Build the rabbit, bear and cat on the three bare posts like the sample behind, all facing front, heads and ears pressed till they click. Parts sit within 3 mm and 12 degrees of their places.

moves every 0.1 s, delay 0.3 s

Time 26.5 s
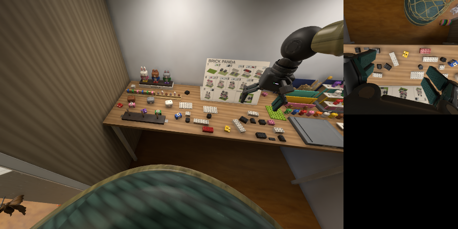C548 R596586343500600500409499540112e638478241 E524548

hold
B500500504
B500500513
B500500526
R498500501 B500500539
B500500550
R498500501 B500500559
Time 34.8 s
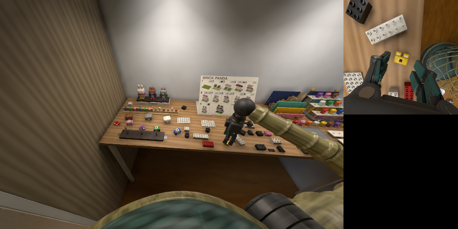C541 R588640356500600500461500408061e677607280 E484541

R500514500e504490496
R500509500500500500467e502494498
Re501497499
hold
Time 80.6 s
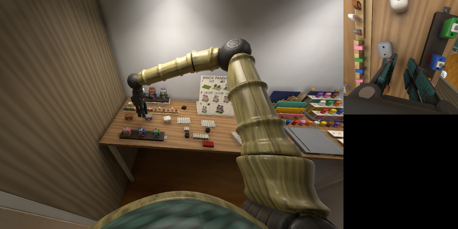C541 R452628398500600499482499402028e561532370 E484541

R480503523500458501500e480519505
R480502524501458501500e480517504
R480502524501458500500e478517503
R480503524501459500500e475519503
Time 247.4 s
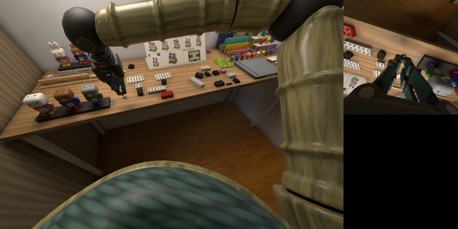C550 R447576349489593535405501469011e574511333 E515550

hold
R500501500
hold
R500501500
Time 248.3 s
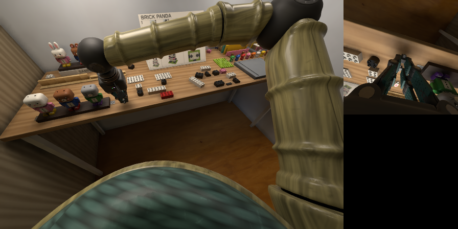C550 R445587350489593535405500469011e571517337 E515550

hold
hold
R500498500500500500507e501503501
R500491500e502500500
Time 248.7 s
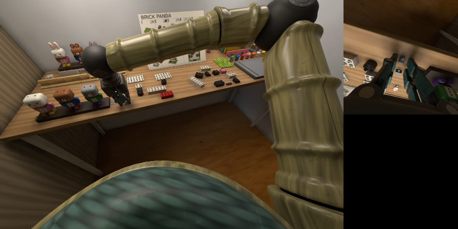C550 R445592350489593535405500469025e570518337 E515550

R501482499e503493496
R505466496e508484491
R512455491e516480488
R530465480e532483486
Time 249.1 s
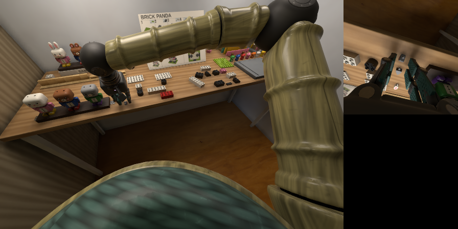C550 R446589350489593535405500469032e571519337 E515550

R547485468500499500500e546490485
R556497463499497500500e555497484
R557503463498495499500e557504485
R558512465497494498500e558512485
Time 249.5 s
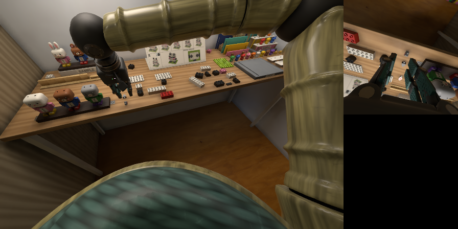C550 R455575343488593535405500469032e578511333 E515550

R559519469496493498500e559518484
R558527477496492498500e559527485
R556535484496491498500e558535485
R552544493496491497500e555542486
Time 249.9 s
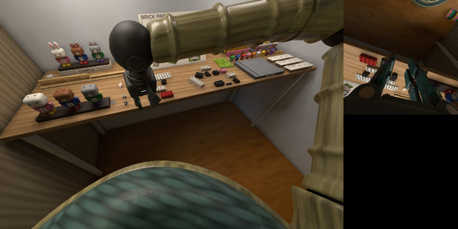C550 R476576330487593534407500463032e603513326 E515550

R548549499496491497500e550545485
R544552505496491498500e546545482
R542553508496491498500e543545480
R540553510497491497500e538544480
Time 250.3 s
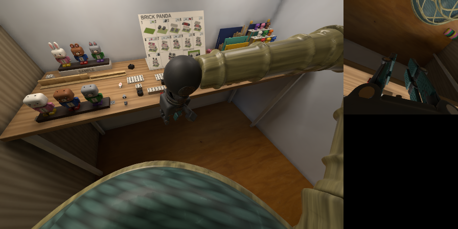C550 R503593323485595527414500450032e628527319 E515550

R539554511497492497500e534542478
R539553510497492498500e534539473
R539553510498491498500e530538472
R539553511498491497500e527533473
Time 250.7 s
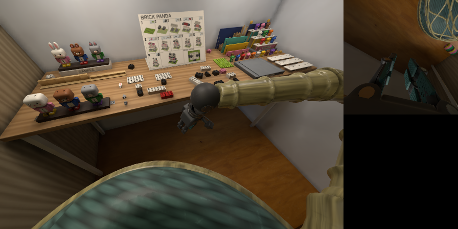C550 R519613326484597520420500439032e647547311 E515550

R538553511498492497500e522531474
R538553513498492497500e518528476
R537554515498491497500e514524480
R534554519498491497500
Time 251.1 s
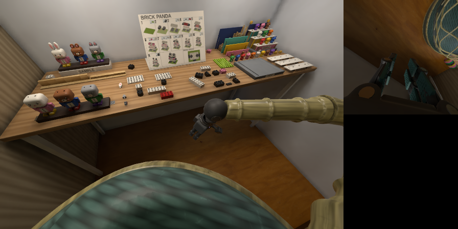C550 R538640332486598514430500428032e661564299 E515550

R531554522498492497500e505522492
R528555525498492497500e501524498
R526555528499491497500e496523504
R522554532499491497500e492519511
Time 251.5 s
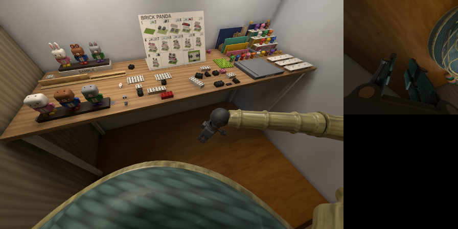C550 R554664339488599508440499420032e668575290 E515550

R519554535499491497500e487520517
R516554537499492497500e482521522
R514552539500492497500e479522524
R512551541500491496500e476523526
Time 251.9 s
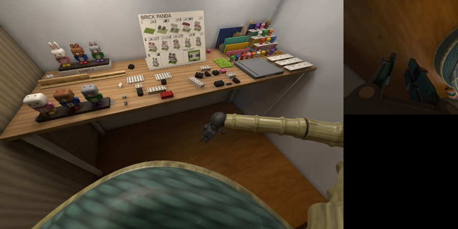C550 R565688352491600504452499412032e666584292 E515550

R511551541500491496500e473525527
R511552542500492497500e472527525
R511552542500493497500e470528524
R511552541500494498500e468529523
